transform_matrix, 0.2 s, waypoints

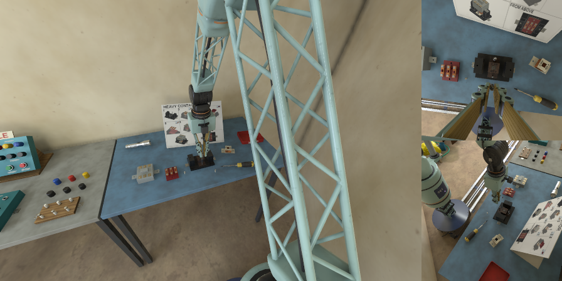R 683 1 138, 1 0 -100, -2 -100 0, 12. Base. Head -20 38. Camera 61 180 725, 74 -27 -61, -34 -94 0
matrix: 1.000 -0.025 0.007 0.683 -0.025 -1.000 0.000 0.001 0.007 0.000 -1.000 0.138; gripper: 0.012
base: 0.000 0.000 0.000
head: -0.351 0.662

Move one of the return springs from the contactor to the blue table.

matrix: 1.000 -0.025 0.002 0.658 -0.025 -1.000 0.000 0.001 0.002 0.000 -1.000 0.118; gripper: 0.000
